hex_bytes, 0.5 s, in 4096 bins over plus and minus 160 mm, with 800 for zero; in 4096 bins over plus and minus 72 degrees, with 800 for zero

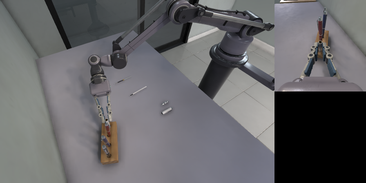R -123 503 269, 24 44 -87, -96 0 -27, 11. Camera 585, -1 78 62, 100 1 0

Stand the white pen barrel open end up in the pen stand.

79F7FF82F800800800FFF
